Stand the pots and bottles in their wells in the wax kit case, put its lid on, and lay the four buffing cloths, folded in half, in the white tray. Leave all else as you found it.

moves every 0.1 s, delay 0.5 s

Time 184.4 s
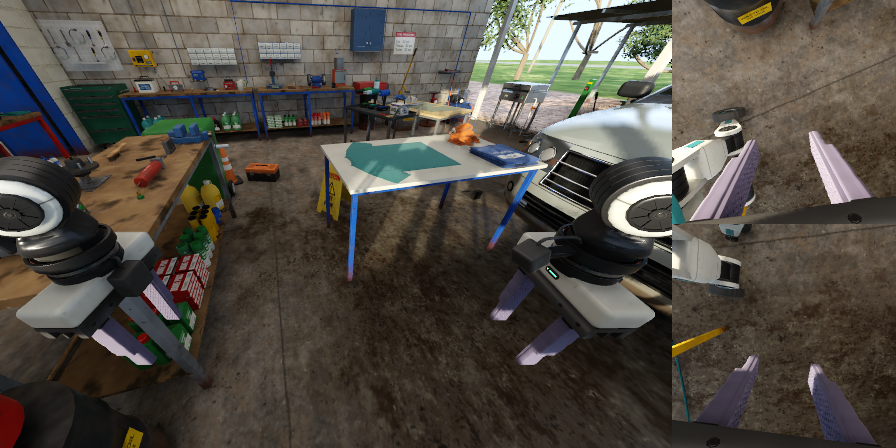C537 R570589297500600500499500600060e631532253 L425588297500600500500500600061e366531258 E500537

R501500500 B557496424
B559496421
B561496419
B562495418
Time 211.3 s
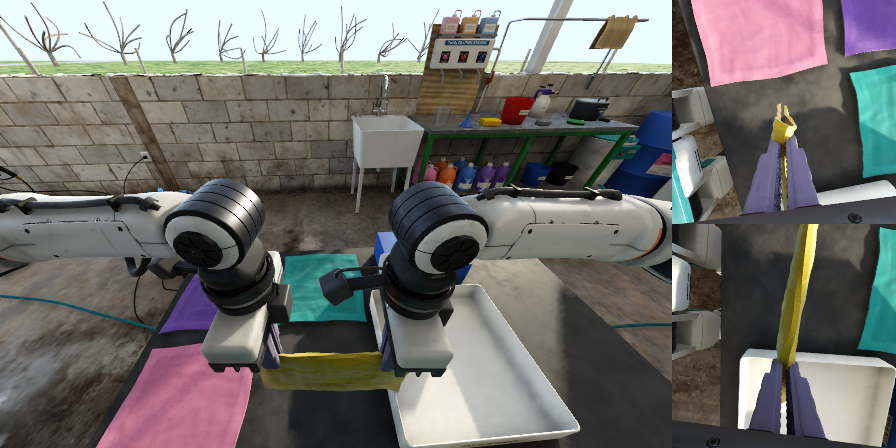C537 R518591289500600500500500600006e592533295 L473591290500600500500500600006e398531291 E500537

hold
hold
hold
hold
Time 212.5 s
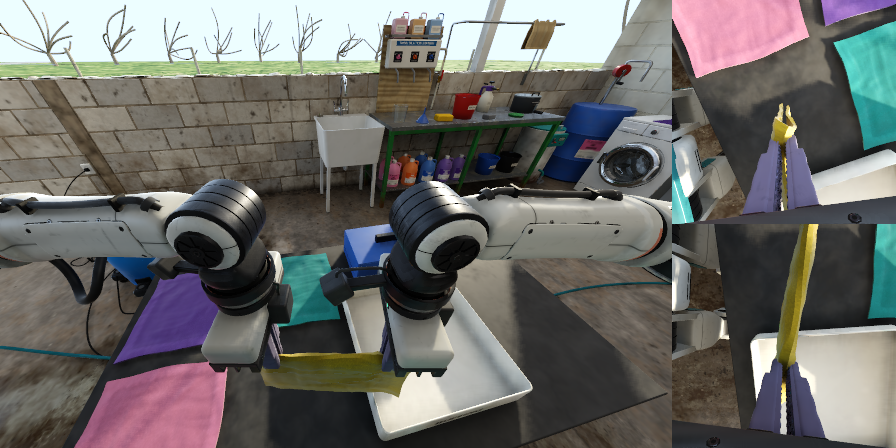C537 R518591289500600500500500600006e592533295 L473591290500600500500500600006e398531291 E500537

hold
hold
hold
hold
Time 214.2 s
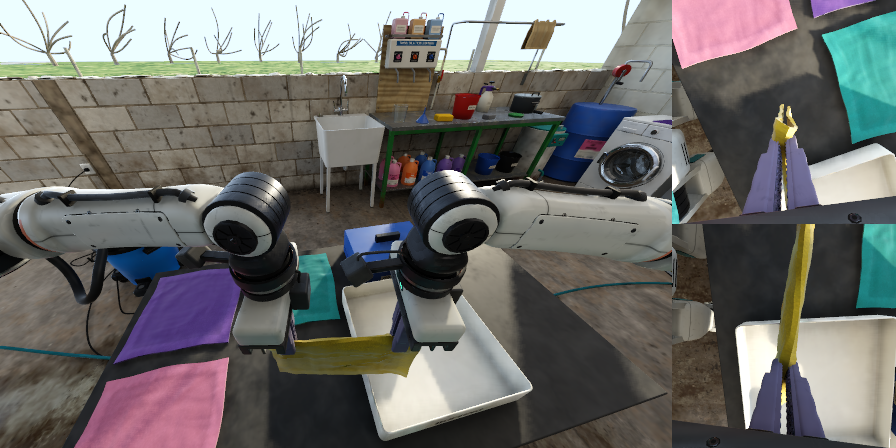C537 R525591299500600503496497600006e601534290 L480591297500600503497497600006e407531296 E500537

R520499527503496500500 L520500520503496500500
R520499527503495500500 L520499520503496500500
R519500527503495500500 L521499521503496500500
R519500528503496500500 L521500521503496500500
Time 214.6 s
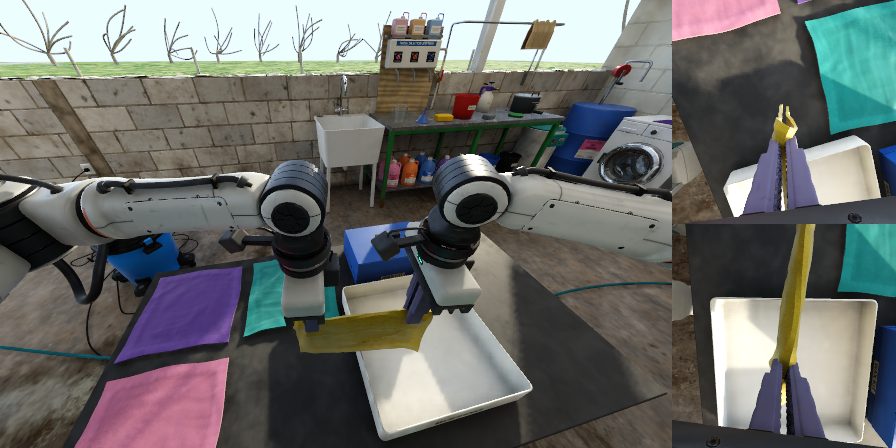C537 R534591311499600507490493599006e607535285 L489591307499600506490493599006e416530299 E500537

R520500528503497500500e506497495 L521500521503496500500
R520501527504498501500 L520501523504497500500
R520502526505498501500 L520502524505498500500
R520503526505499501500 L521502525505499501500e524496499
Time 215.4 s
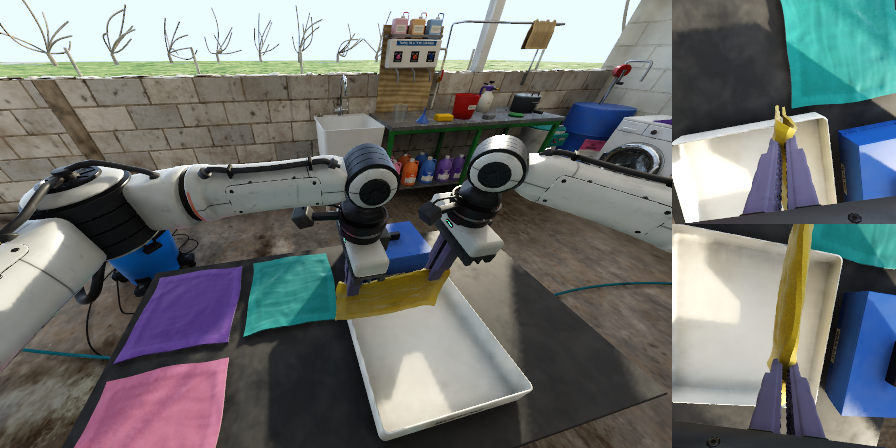C537 R553591337496599516479484596006e613535280 L508591327496599515478484596006e437529302 E500537

R506521514503500500500 L506522514503500500500
R501524509502500500500 L502524510
R499522506502500500500 L500522506
R499518504 L499518503501500500500
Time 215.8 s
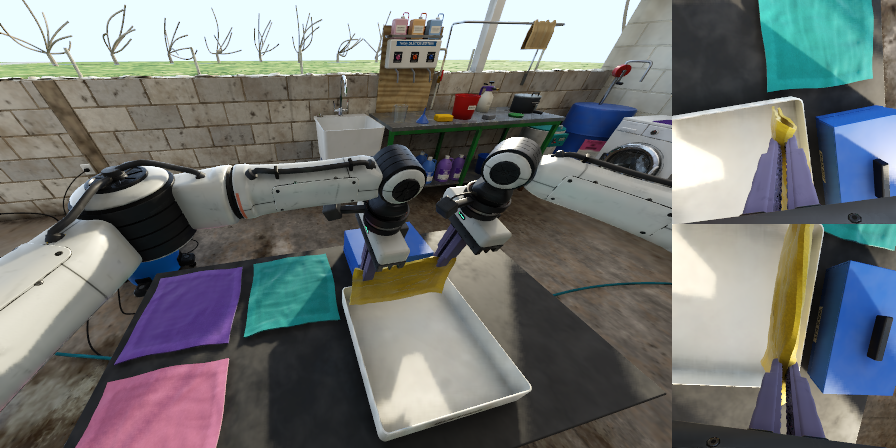C537 R560593347495598521479478595006e615537278 L516593337495598521479478595006e449529301 E500537

R500513502 L500513502
R500506501 L500506501
L499502500
hold
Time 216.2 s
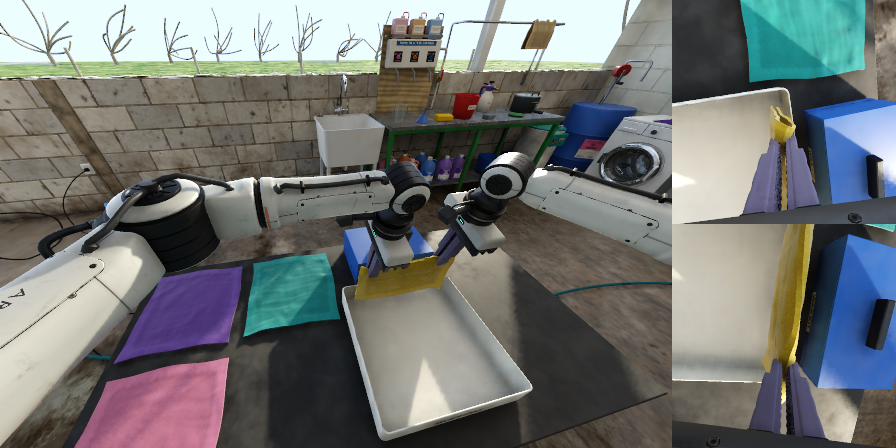C537 R563602352495597524479475595006e614540278 L519602343494597524479475594006e452534301 E500537

hold
hold
hold
hold
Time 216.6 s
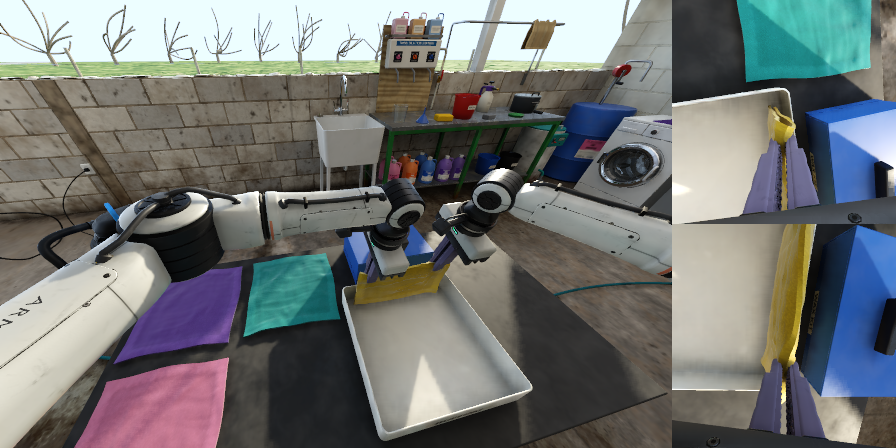C537 R563607353495597525479475594006e614542278 L519607343494597525479475594006e452536301 E500537

hold
hold
hold
hold
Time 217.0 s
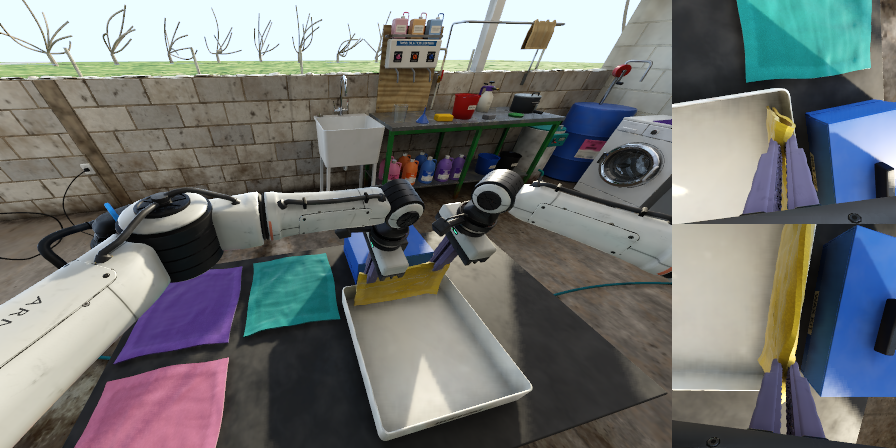C537 R563607353495597525479475594006e614542278 L518607343494597525479475594006e452536301 E500537

hold
hold
R500501498 L501501498
R501502496 L501502496500501500500
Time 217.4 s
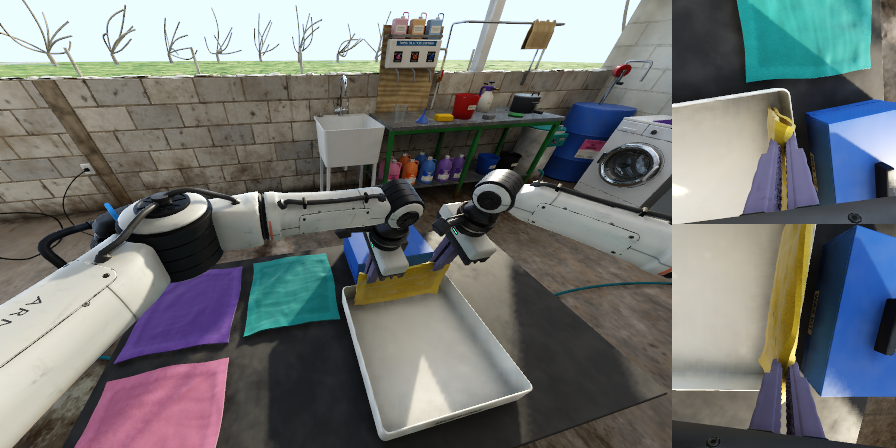C537 R563607353495597525479475594006e614542278 L518607343494597525479475594006e452536301 E500537

R502503493 L501503493
R502504491 L502504491
R502506489 L502506490
R503507488 L503507488
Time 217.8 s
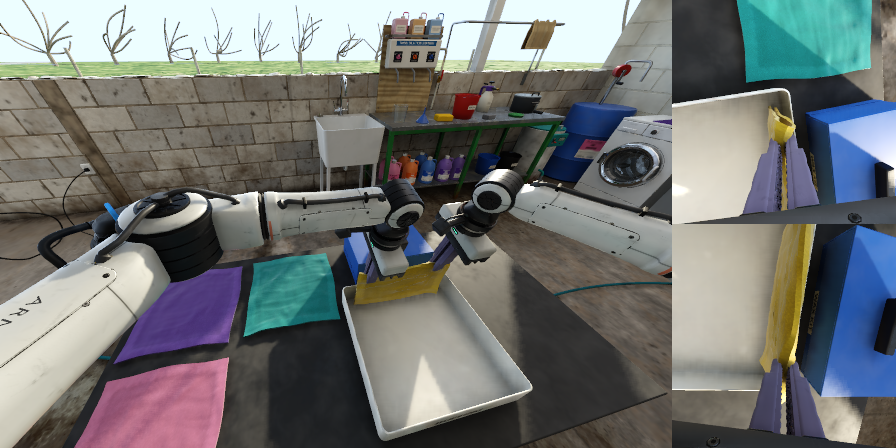C537 R563607353495597525479475594006e614542278 L518607343495597525478475594006e452536301 E500537

R502509489501500501500 L502508489501500501500
R502510489 L502510489502500501500e502501500
R503510489502500501500e508501489 L503511489502500500500
R503510490e507498490 L503510490502500500500
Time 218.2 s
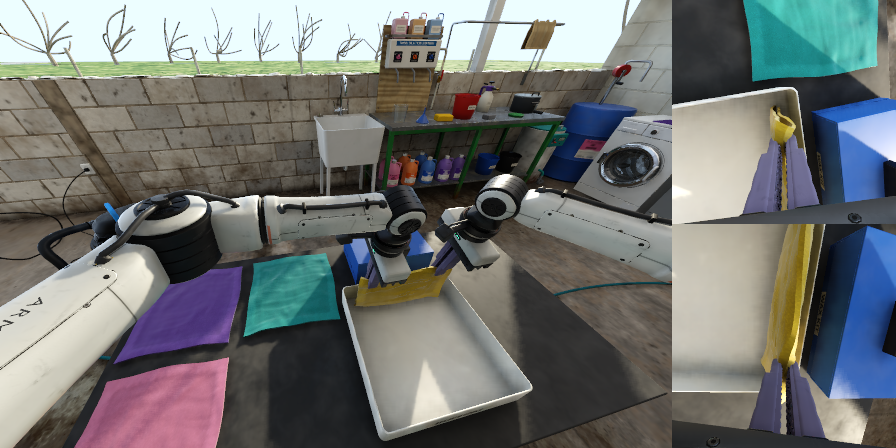C537 R564609349495597525479474594006e616543275 L519609339495597525479475595006e451537301 E500537

R502511490502500500500 L502510490502500501500
R502513490502500500500 L502512490502500501500
R502511491502500501500 L502511490502500500500
R502511490502500501500 L502511490502500500500
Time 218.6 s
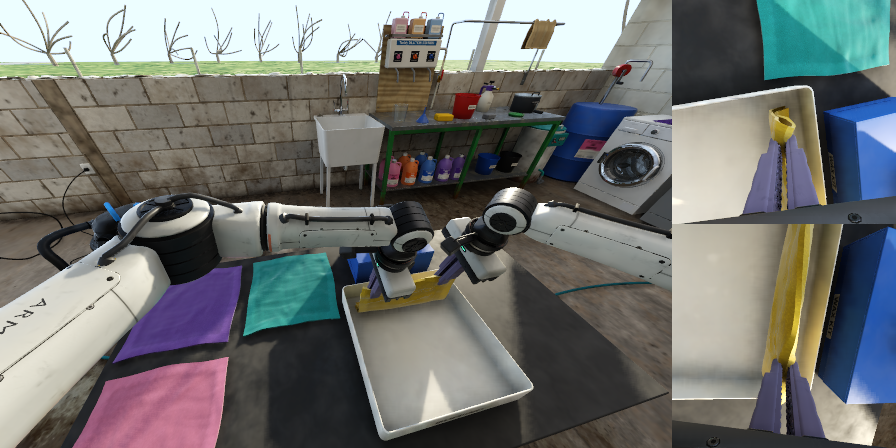C537 R565612344494596527479472594006e620544271 L520612334494596527480472594006e451537301 E500537

R502510490503500500500 L502511490502500500500
R502511490 L502511490502500501500
R503511490502500501500 L502510490
R502511490 L502510490501500500500
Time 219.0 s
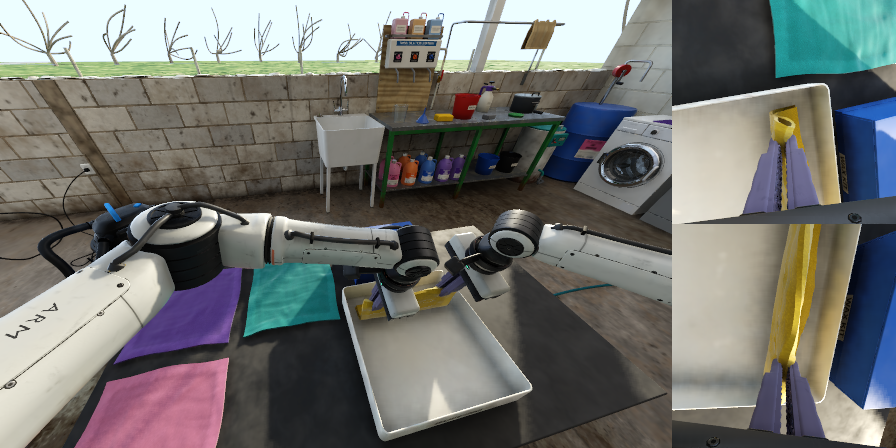C537 R565618340493595530479469593006e623545267 L521618330493595530480469593006e453540300 E500537

R503510490501500500500 L502511490501500500500
R502510489 L502511490501500500500
R503510489501500500500 L503510490501500500500
R502510490 L502510489501500500500
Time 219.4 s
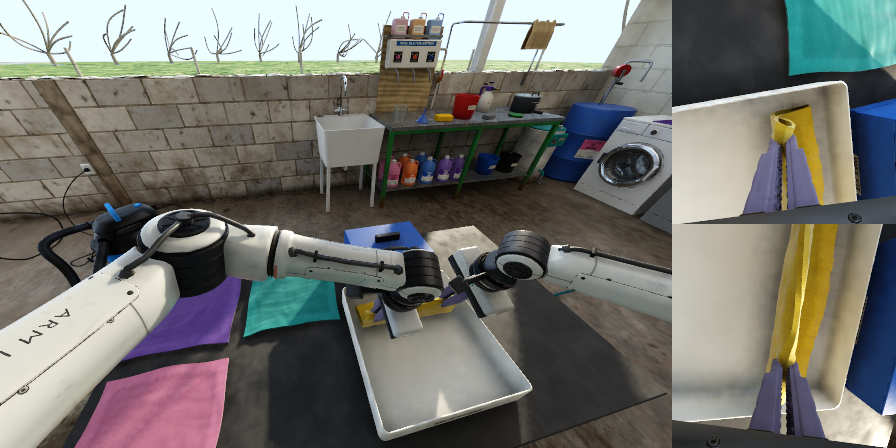C537 R566623335492594533480466592006e625546262 L522623326492594533480466592006e454542300 E500537

R502511490501500500500 L502510489501500501500
R502510490 L502510490501500501500
R502509490501500500500 L502509491501500500500
R502508492 L502508492
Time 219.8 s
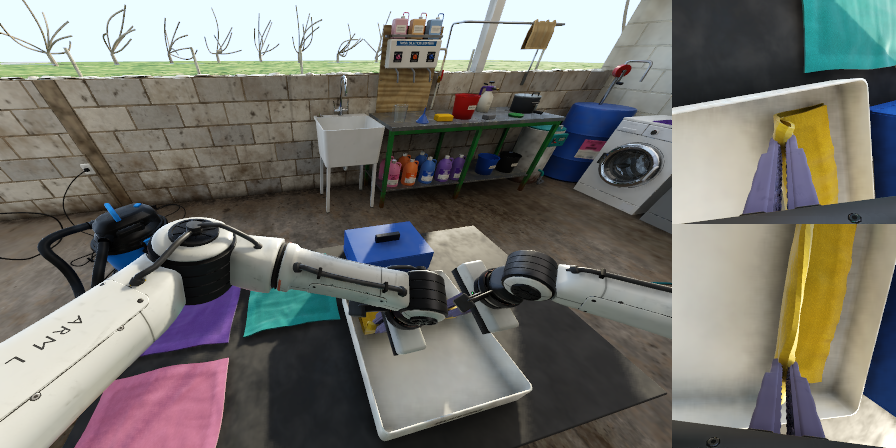C537 R568627331492594535480465591006e627547258 L523627321493594534480465591006e456545299 E500537

R501506494 L501506494
R501504497 L501504496
R501502499
hold
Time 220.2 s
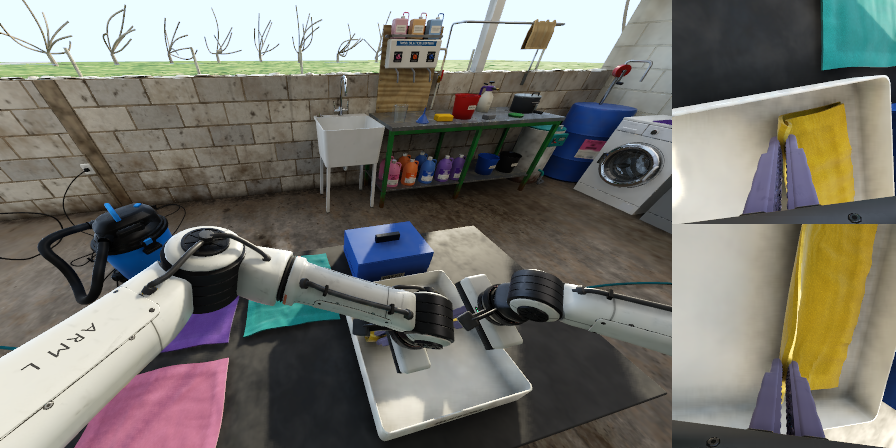C537 R568632326492593536480463591006e628548255 L524632317492593536480463591006e458548298 E500537

hold
R500500498500500500506 L500500498500500500506
R501499496500500500517 L501500497500500500517
R501499496 L501499496
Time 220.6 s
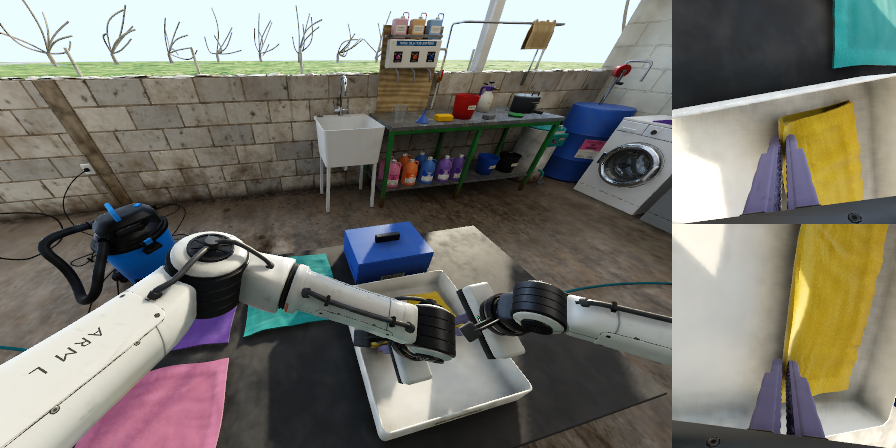C537 R569634325492593536480463591006e629548254 L525633315492593536480463591006e458549298 E500537

R501498496500500500512 L501498496500500500523
R500498497 L501498496
R500497497 L501497497
R501497498 L500497498
R501496498 L500496498
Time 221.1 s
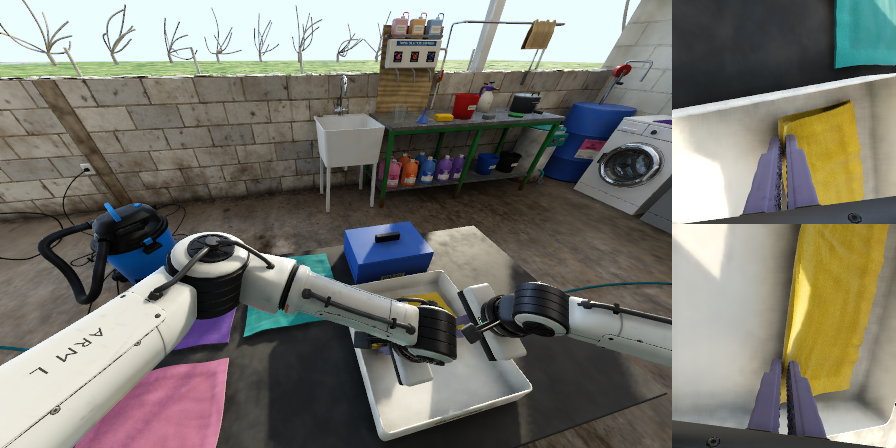C537 R569633324492593536480463591023e629548253 L525633314492593536480463591023e459549298 E500537

R500494498499500500500 L500494499499500500500
R500491499497500500504 L501491499497499500503
R500487499496500499500 L501488498496499499500
R500484498494500499506 L500484498495500499506
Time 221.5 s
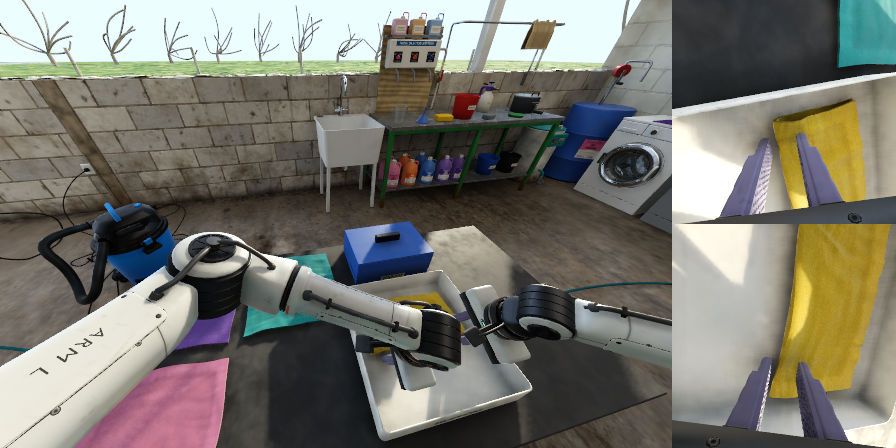C537 R569632322492593536480463591030e630547252 L525632313492593536480463591030e459549298 E500537

R499481498492500499500 L499480498493500498500
R498478500491500498508 L498478499491500498506
R495478502491500497500 L495478502490500498500
R492479505490500498506e489494525 L492478505490500498507
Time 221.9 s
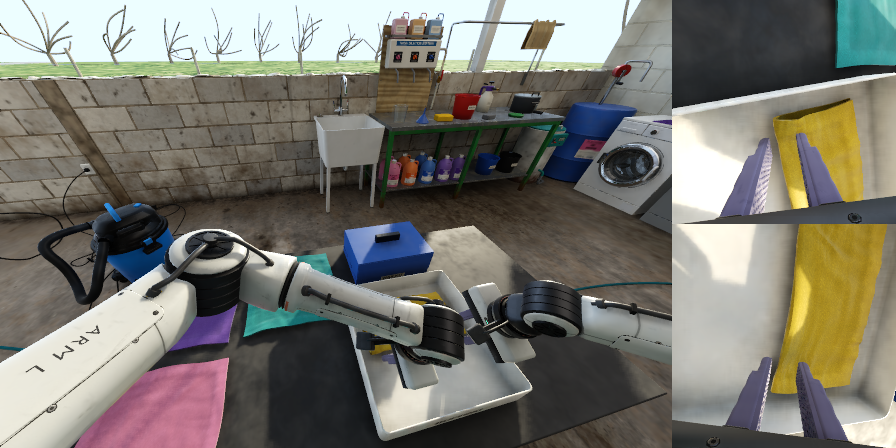C537 R570629322493594534480465592030e630546252 L526629312492594533479466592030e458547298 E500537

R490480507490500498500e486494528 L489479506490500498500
R489480507490500497505e484493529 L489481507490500498504
R489482506491500498500e484494526 L490483508491500498500
R491485506493500498500e486495521 L491485506493500499503
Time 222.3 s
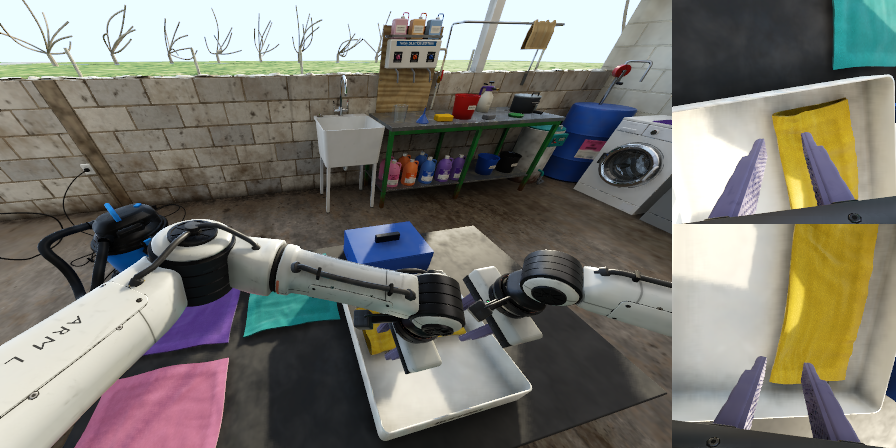C537 R569620321495597523479477595043e628544258 L525620311495597523479477595042e453544300 E500537

R494489505495500499500e489498515 L494489504495500499500e494493501
R496492503496500499500 L496493503496500499500
L498496502
R499499501500500500503
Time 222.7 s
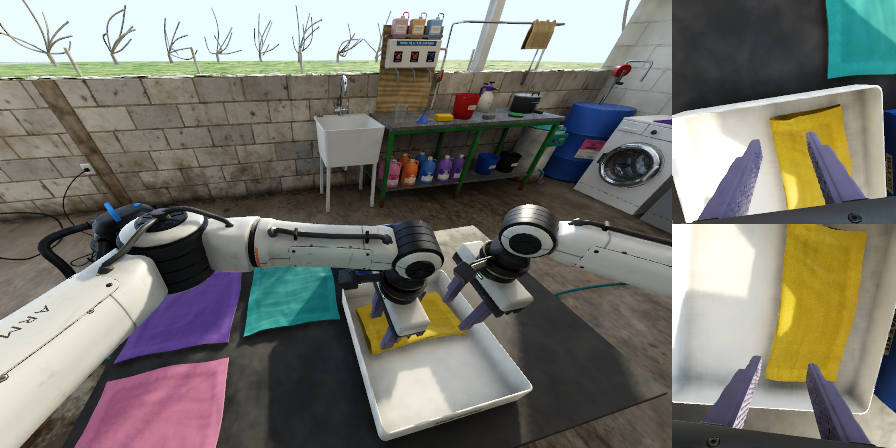C537 R564611324498600508478492597054e621541270 L521611314499600508478492597053e446541301 E500537

L500500500
hold
hold
hold
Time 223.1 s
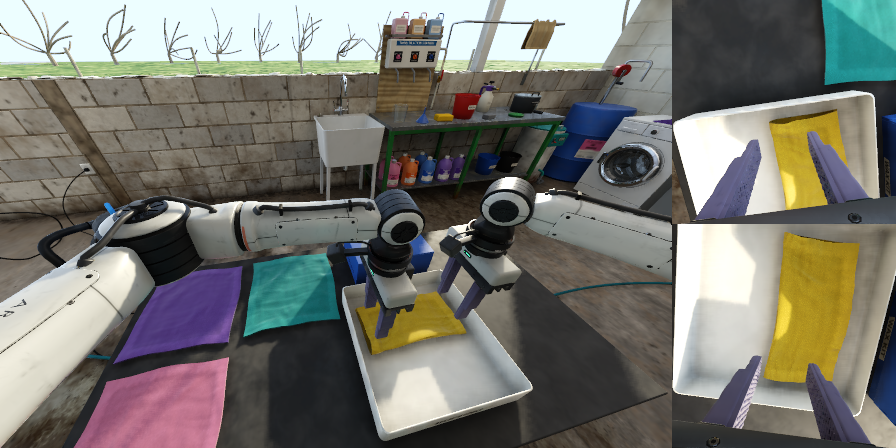C537 R562606326500600500478500598054e617540275 L518607316500600500478500598056e444539302 E500537

hold
B500500505
B500500519
L499500500 B500500537
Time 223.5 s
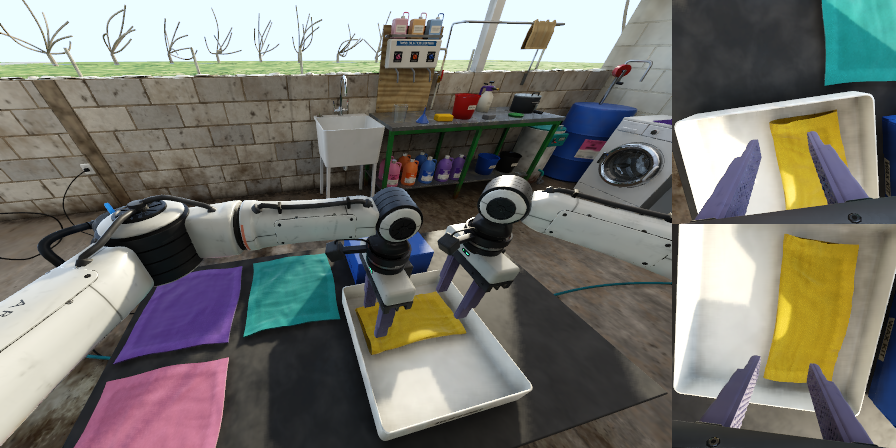C537 R562606326500600500478500598057e617540275 L518607316500600500478500598056e444539302 E500537

R498500501 B500500550
B500500555
B500500550
B500500536
B500500517
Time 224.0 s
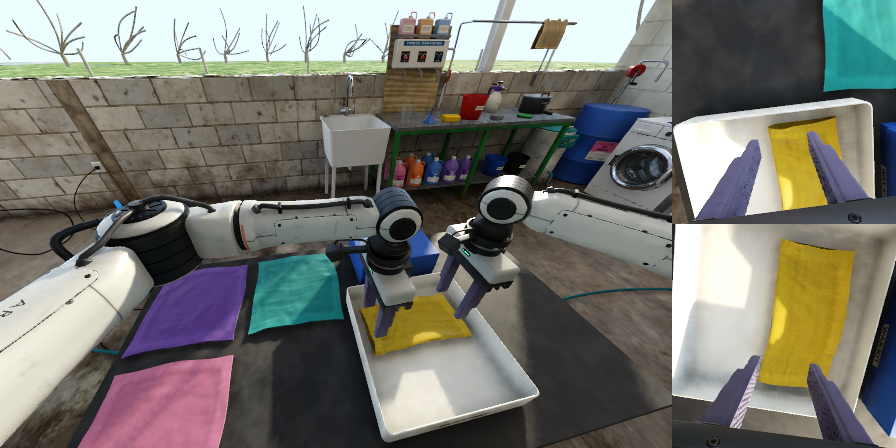C537 R562606326500600500478500598057e618540272 L518607316500600500478500598056e446539303 E500537

R502500499
hold
L501500500
hold
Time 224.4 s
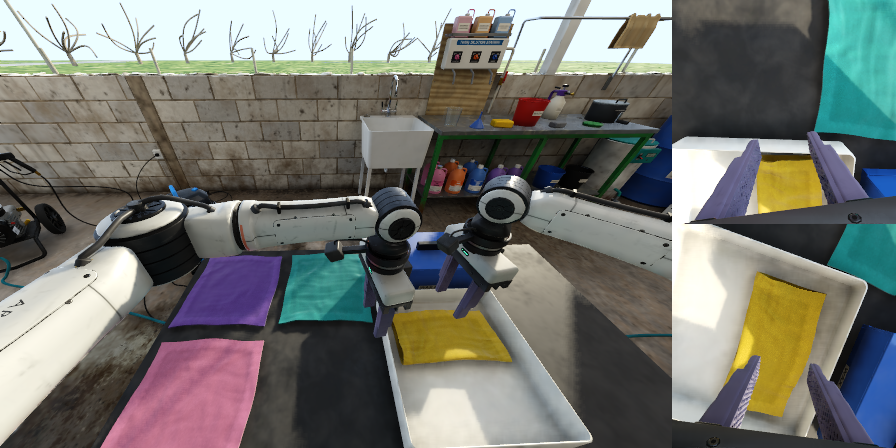C537 R562606326500600500478500598057e617540275 L518607316500600500478500598056e444539302 E500537

hold
hold
R496501503500501500500 L496501504500501500500
R492502506 L492501508
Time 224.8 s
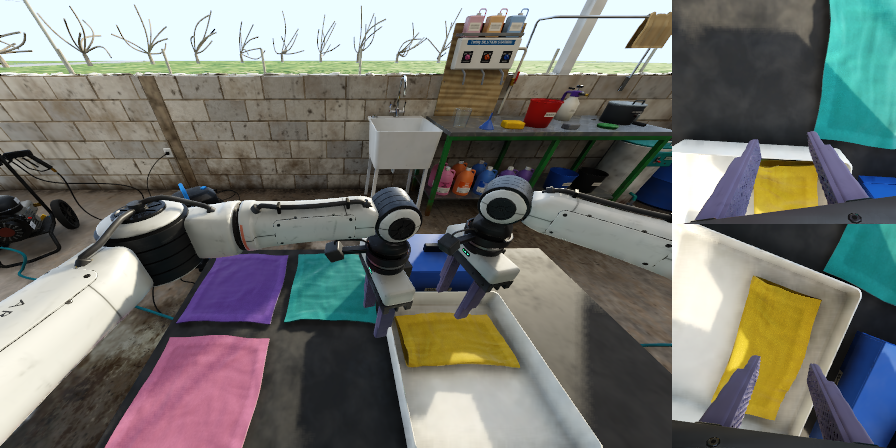C537 R562606326500600500478500598057e617540275 L518607316500600500478500598056e444539302 E500537

R487503510500502500500 L486502513500502500500
R484503512500503500500 L482503517500503500500
R480504515500503500500 L479504520500503500500
R477504518500504500500 L476505523500503500500
R475505519500504500500 L474505525500504500500
R474505519500504500500 L474505525500504500500
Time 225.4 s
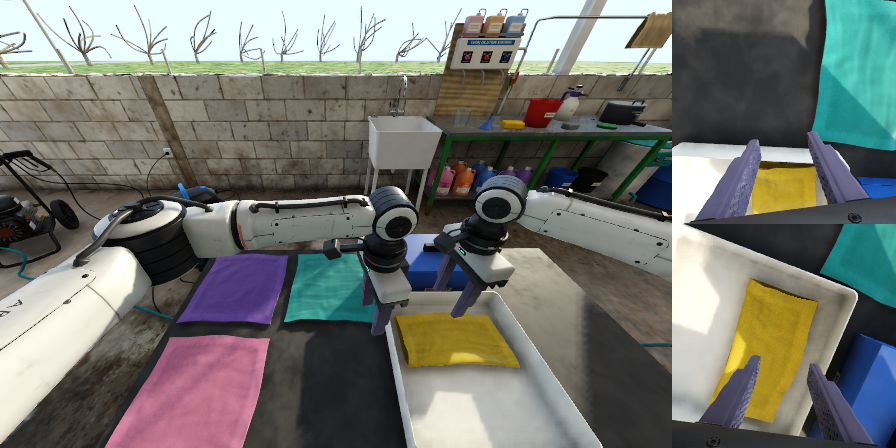C537 R559607327500600500480500598057e615541278 L515607318500600500480500598056e441540302 E500537

R475505519501504500500 L474505525500504500500
R475504519501504500500 L474505525500504500500
R475504518501504500500 L474504525500504500500
R475505518500504500500 L475504525501504500500
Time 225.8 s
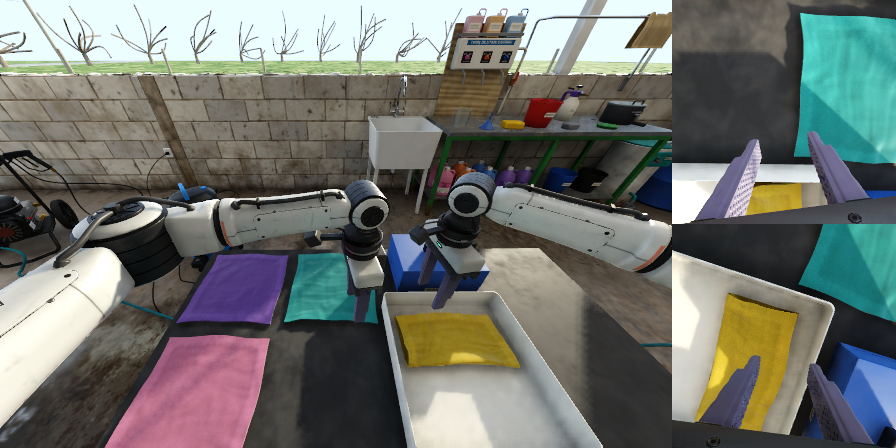C537 R550609334500600500485500599057e605542286 L506609328500600500484500599056e434541302 E500537

R475505519500504500500 L475505525501504501500e493498499
R475505519501504500500 L475505525500504501500e495496499
R475506519501504500500 L475505525500504500500
R476507519501503500500 L476508524501503500500
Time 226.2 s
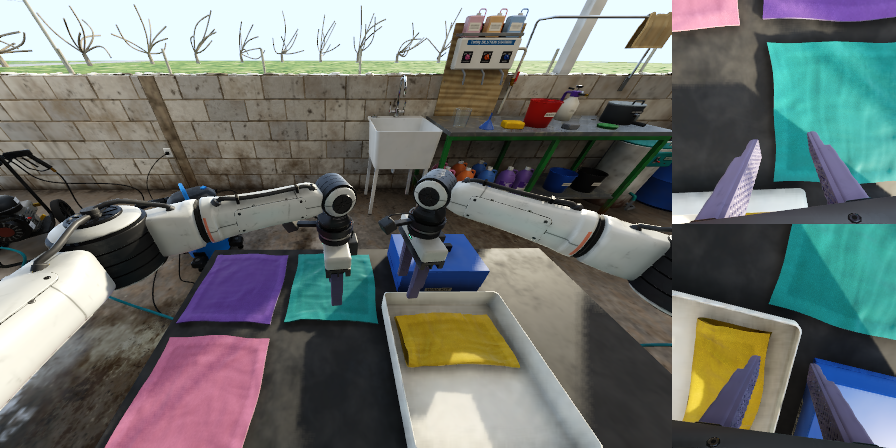C537 R539611343500600500491500600057e593544293 L494611339500600500491501600056e428542301 E500537

R480513519501502500500 L480514523501502500500
R484520518501502500500 L484520522500502500500
R488525517 L488525519
R490527516 L491527516
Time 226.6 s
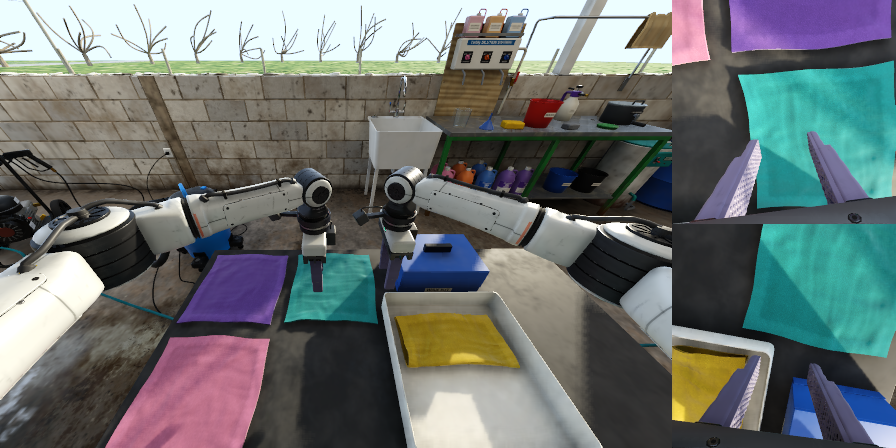C537 R528613351500600499497501600057e579545299 L483613350500600500497500600056e426541301 E500537

R494527511 L494526511
R497524505 L497524506
R499519502 L499519502
R500513501 L500514501
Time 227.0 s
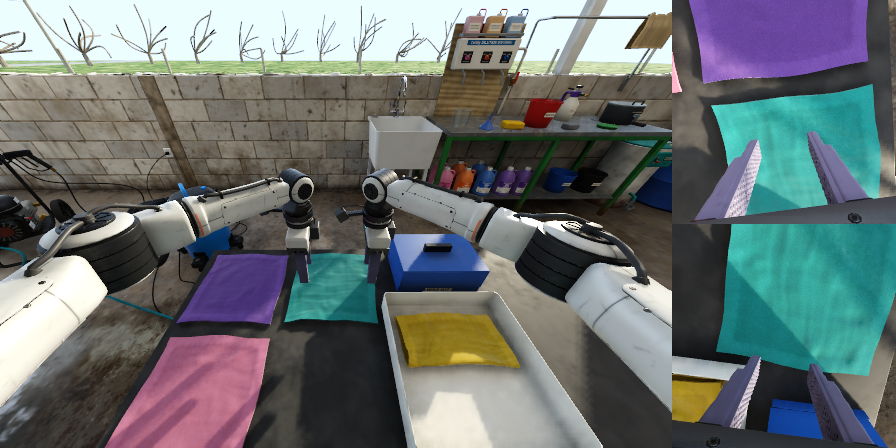C537 R519620359500600500501500600057e565548301 L474620359500600499501501600056e429545301 E500537

R500507500
L500502500
hold
hold
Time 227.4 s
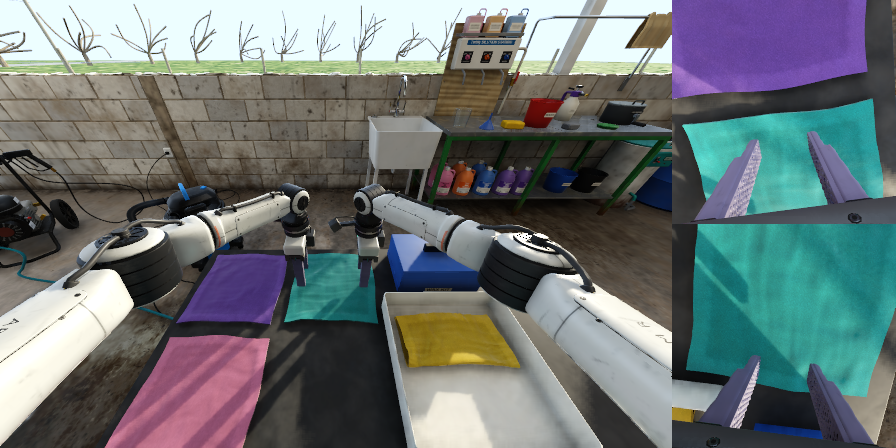C537 R517631363500600500501500600057e557553300 L472631363500600499501501600056e434551300 E500537

R500500500 L501501500
R500504499 L501504498
R500507497 L501508497
R500505497 L500510498
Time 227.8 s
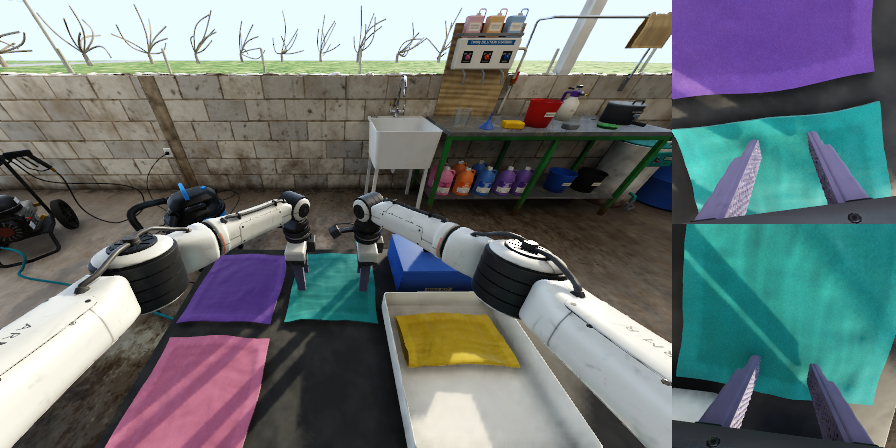C537 R517634363500600500501500600057e557554300 L472634363500600500501500600056e435552300 E500537

R500503499 L500509499500501500500
L500506499
R500502500
R500502501
R500503501 L500504499
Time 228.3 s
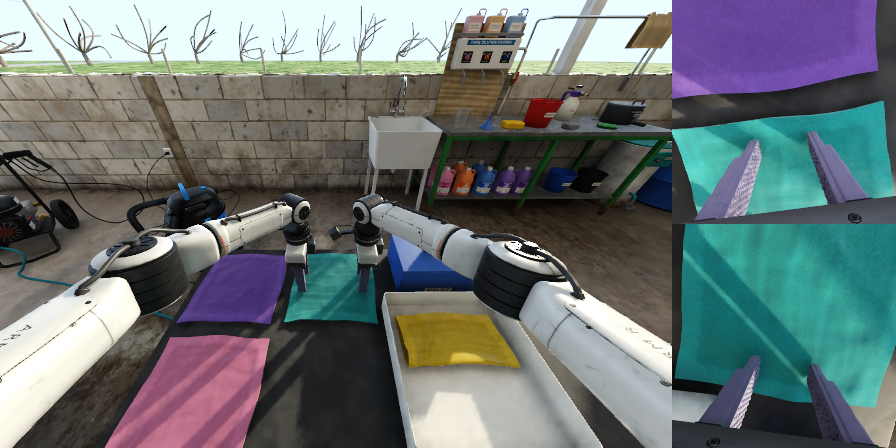C537 R517636362500600500501500600057e558555300 L472636363500600500501500600056e435553300 E500537

R499503500500501500497
R500502500500501500509
R500503500
L500503499
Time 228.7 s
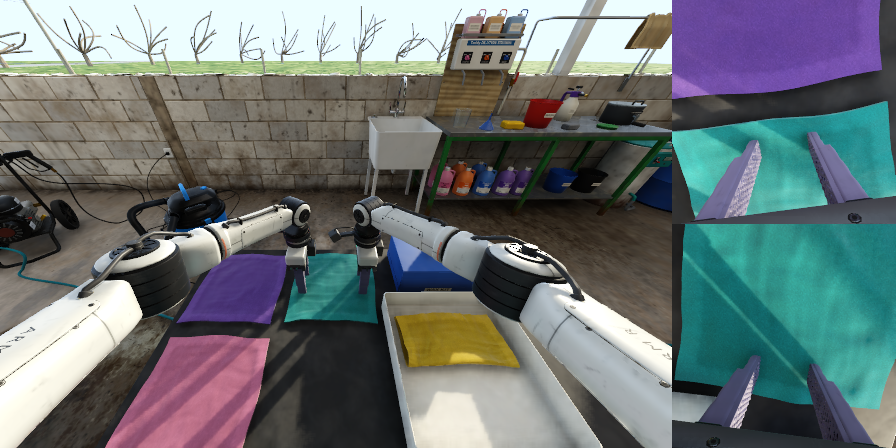C537 R517636362500600500501500600057e557555300 L472637363500600500501500600056e435553300 E500537

hold
R500503501500500500493 L500504499500500500490
L500504499500500500490
L500504499500501500490
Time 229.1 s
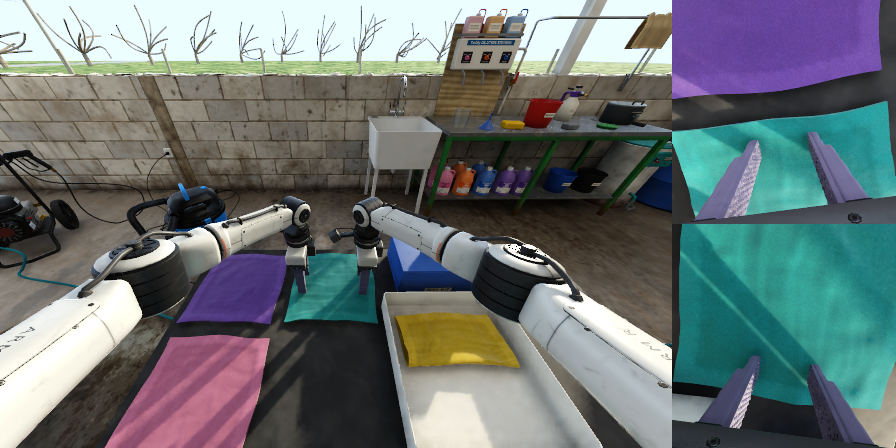C537 R517637362501600500502500600054e557555300 L472637363500600500501500600056e435553300 E500537

hold
R500504500500500500490
hold
R500503500499500500509
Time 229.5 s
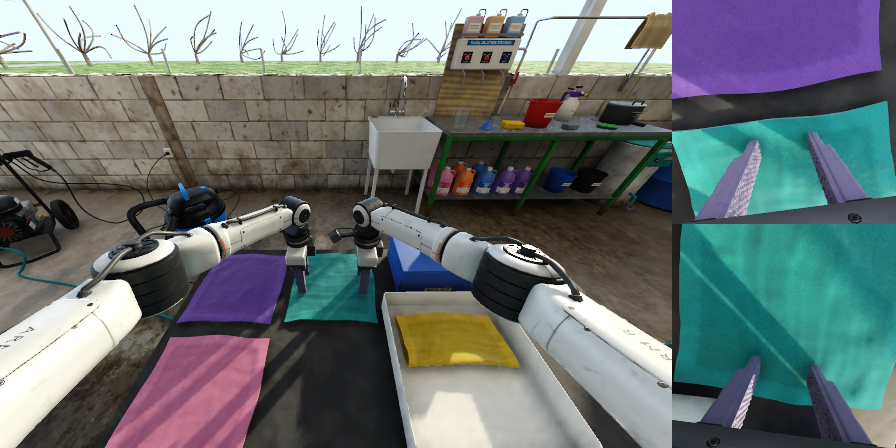C537 R517637362501600500502500600055e557555300 L472637363500600501501499600056e434553300 E500537

hold
hold
hold
hold
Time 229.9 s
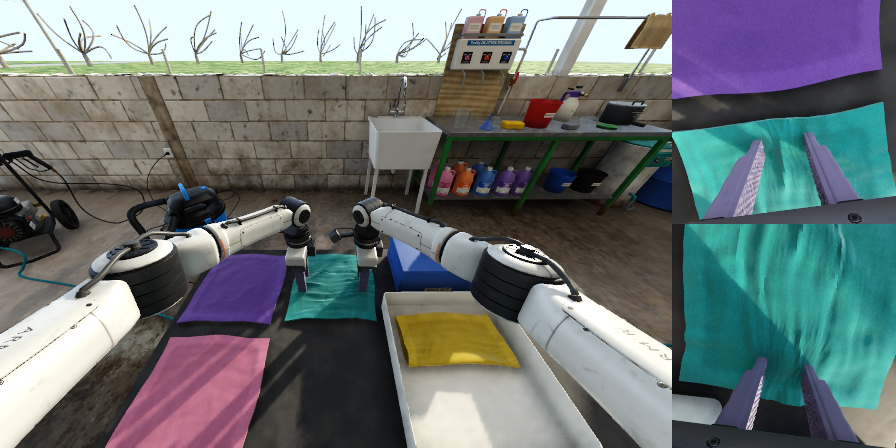C537 R517637362500600501501499600040e557555300 L472637363500600501502499600047e434553300 E500537

hold
R500503500500500500492 L499504501499500500493
hold
hold
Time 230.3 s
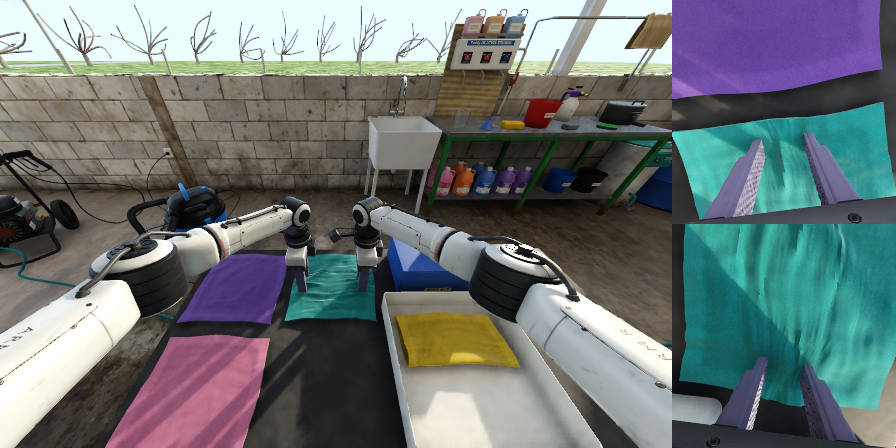C537 R517637362500600500501500600047e556555300 L472637363500600501502499600047e434553300 E500537

hold
R501504500 L499503500
hold
R500504500500500500492 L499504500500500500492
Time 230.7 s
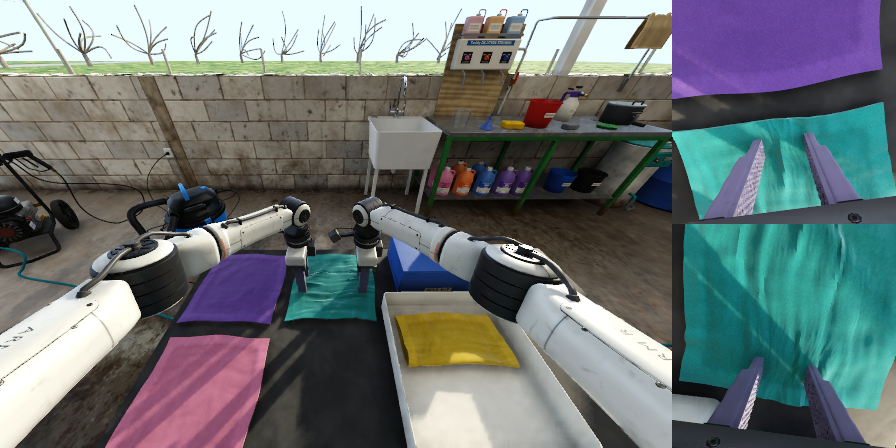C537 R517637362501600500501500600048e556555300 L472637363500600500501500600047e435553300 E500537

hold
R501504500500500500492 L499504500500500501492
hold
R501504500500500500492 L499504500500500500491
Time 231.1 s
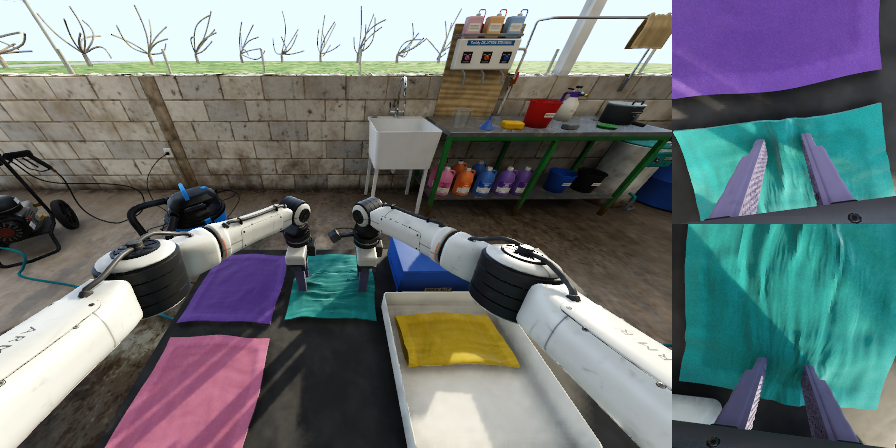C537 R517637362500600500501500600041e556555300 L472637363500600500502500600041e435553300 E500537

hold
R501504501499500500491 L499504500500500500492
hold
R501504500500500500495 L500504500499500500495
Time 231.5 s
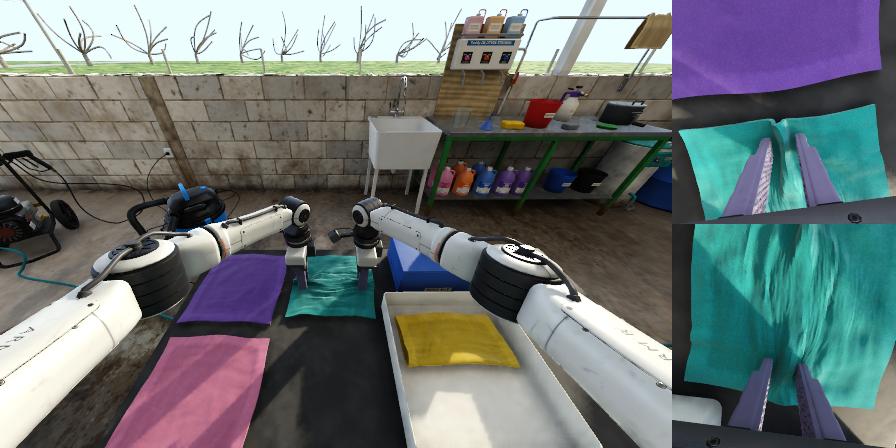C537 R517637362500600500501500600027e557555300 L472637363500600500502500600027e435553300 E500537

hold
hold
hold
L500503500
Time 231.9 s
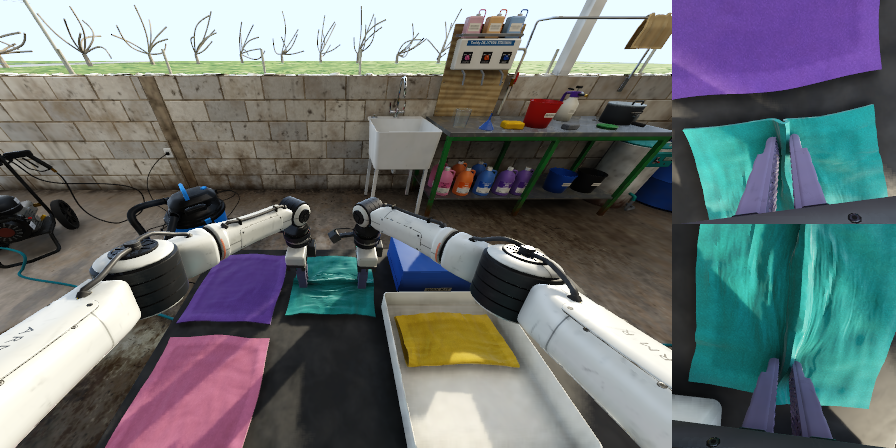C537 R517637362500600500501500600013e556555300 L472637363500600501502499600013e434553300 E500537

hold
hold
R501505500
hold
R501504500 L500504499
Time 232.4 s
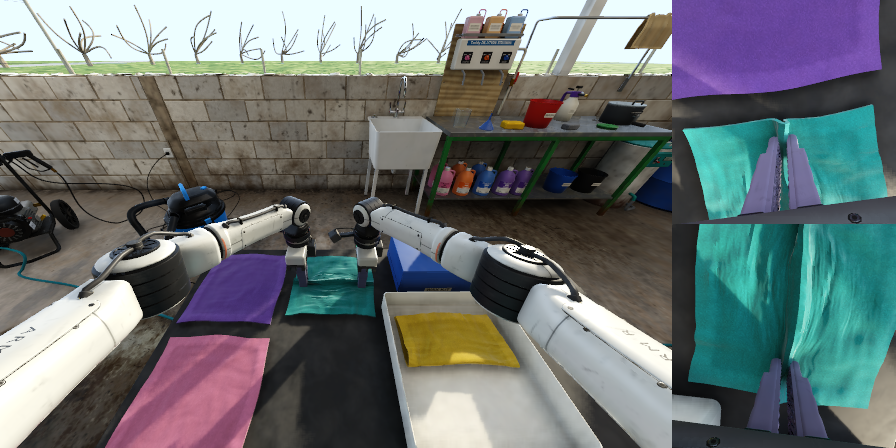C537 R517637362500600500501500600008e557555300 L472637363500600500502500600008e435553300 E500537

hold
hold
hold
hold
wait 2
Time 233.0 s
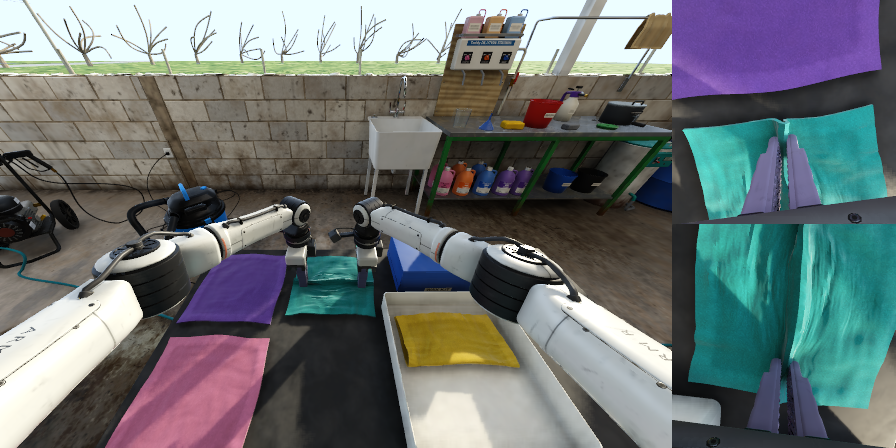C537 R517637362500600500501500600008e557555300 L472637363500600500502500600008e435553300 E500537

hold
hold
hold
hold
hold
R501505500
hold
R501504500
hold
hold
hold
hold
hold
hold
hold
hold
R501505500
hold
R501504500
hold
hold
hold
hold
hold
hold
hold
R501505500
hold
R501504500
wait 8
R501505500
hold
R501504500
hold
hold
R501500500 L500499500
R501495500500501500500 L500495500
R501489500 L500488499500500501495
R501482500500500500495 L500481499
R500476500 L499477500
R500473500 L499474500
R500473500 L500473500
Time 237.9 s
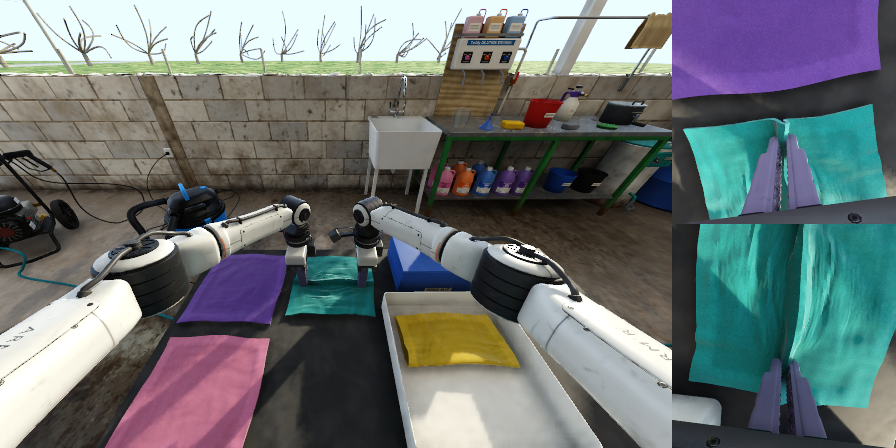C537 R517636362500600500502500600007e557555300 L472636363500600500502500600007e434553300 E500537

R501473500 L500472500
R500473499 L499473500
R500473499 L500473500
R500474498 L500474498
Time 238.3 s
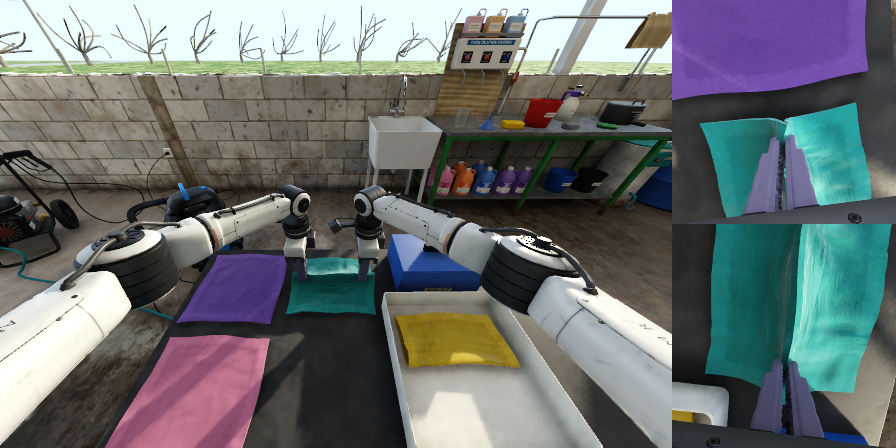C537 R517626362500600500502500600004e561551301 L472626362499600500502500600004e431548301 E500537

R500474497 L500474496e495486501
R501475494 L500475494e491484499
R501476491e510486501 L500477491
R500479486 L500479486
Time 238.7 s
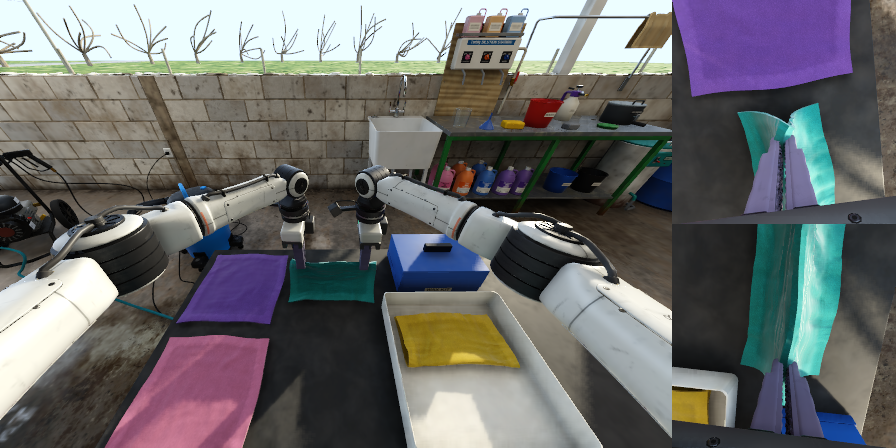C537 R517614362500600500502500600004e563546302 L472614363499600500502500600004e429543301 E500537

R500480484 L499479484
R500480482 L500480482
R501481481 L500481481
R501484479 L500484480
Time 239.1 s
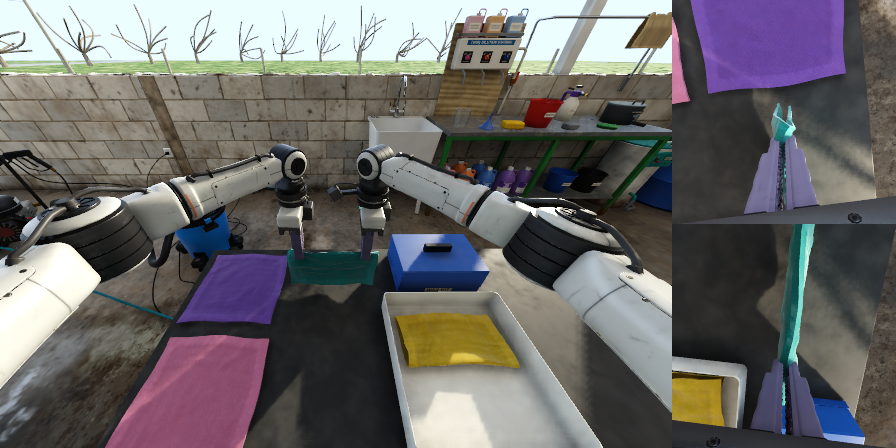C537 R517603359500600500502500600004e566540302 L472603360499600501502500600004e425537301 E500537

R500486478 L500487478
R500490477 L500490476
R501494476 L500493475
R501498474 L500497474
